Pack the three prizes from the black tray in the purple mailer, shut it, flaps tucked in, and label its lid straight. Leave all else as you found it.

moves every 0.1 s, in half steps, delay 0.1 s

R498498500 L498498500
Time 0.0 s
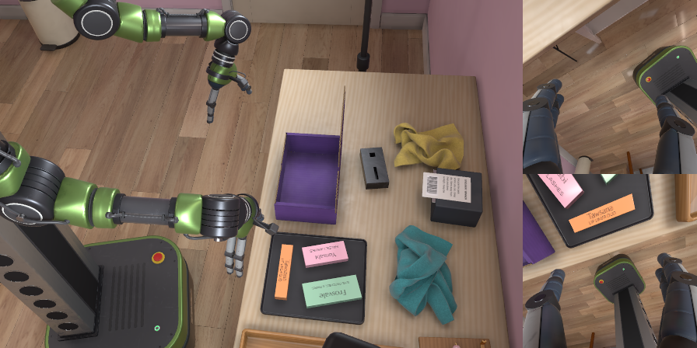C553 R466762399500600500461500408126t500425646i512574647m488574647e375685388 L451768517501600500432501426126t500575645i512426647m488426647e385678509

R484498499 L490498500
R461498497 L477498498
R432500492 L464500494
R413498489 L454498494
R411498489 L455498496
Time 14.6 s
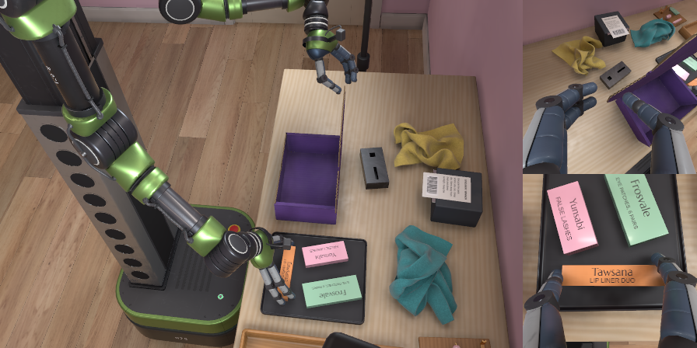C553 R488788394549587493490498401126t500424645i512566649m488580644e403687420 L530739500547573450432494427036t500527645i512474647m488474647e431687530

R507416519
R515404536
R525406563
R533420585
R539448605500498500500
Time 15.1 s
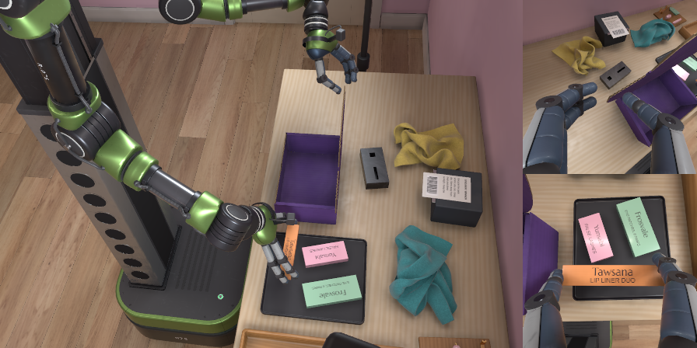C553 R491770402549587492490497401126t500425645i512567649m488580644e393686426 L530739500547573450432494427036t500527645i512474647m488474647e431687530

R539472617
R538490623502498498500
R537498628
R537502628502498498500t500511504i500499500m500481507
R537502628
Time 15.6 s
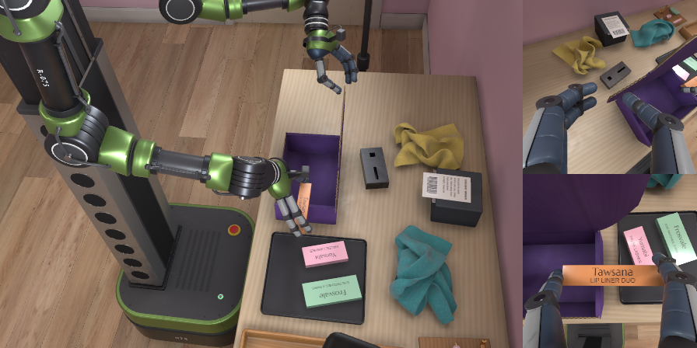C553 R500765428549587492490496401126t500425645i512567649m488580644e390686421 L530739500547573450432494427036t500527645i512474647m488474647e431687530

R537502626
R536502622
R531502604
R523500581502498500500
R511500549
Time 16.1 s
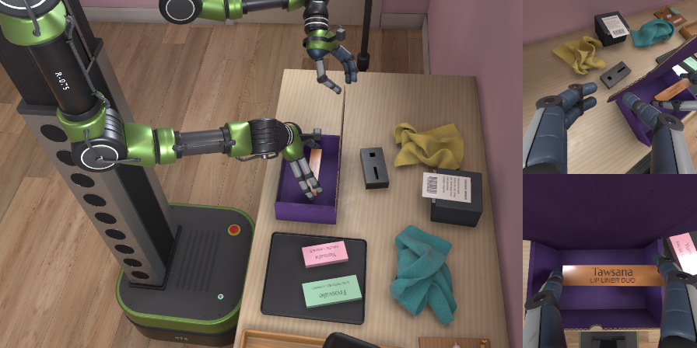C553 R509766454549587492491496400126t500425645i512566649m488580644e400687418 L530739500547573450432494427036t500527645i512474647m488474647e431687530

hold
Rt500510503m500480507
hold
R500498498
hold
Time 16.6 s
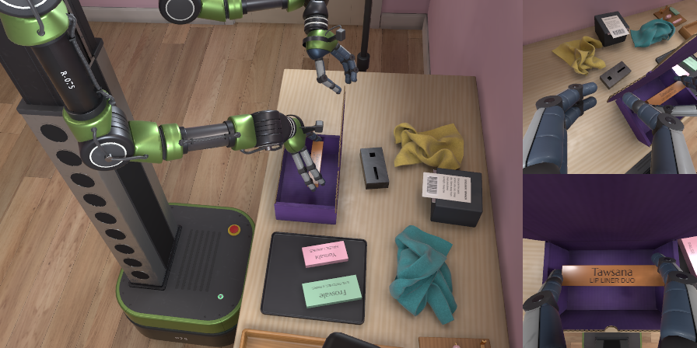C553 R510766458549587493491497400126t500424645i512566649m488579644e404687419 L530739500547573450432494427036t500527645i512474647m488474647e431687530

hold
R506522497
R515548495
R521570494
R523578494i500501500m500479507
